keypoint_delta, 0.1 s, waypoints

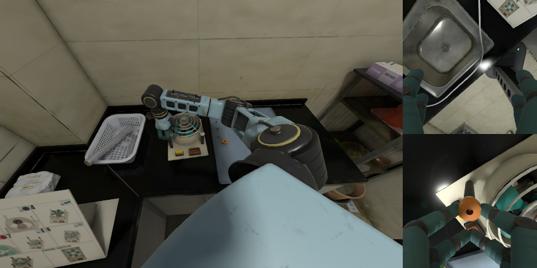R -145 523 406, 14 99 -5, 36 0 93, 19, tips 18 -18 131, 19 18 130, -19 5 126, -19 -5 126. L -395 270 -247, 0 100 0, 67 0 74, 112, tips 19 66 131, 19 -66 131, -19 -66 131, -19 66 131. Base. Head -48 51. Camera 638, 0 78 62, 100 0 0

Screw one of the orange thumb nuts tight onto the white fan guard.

R500500499482501506492501461t500520492i500467481m500484490r500516491 L500500500500500500500500500 B500500500 E502500
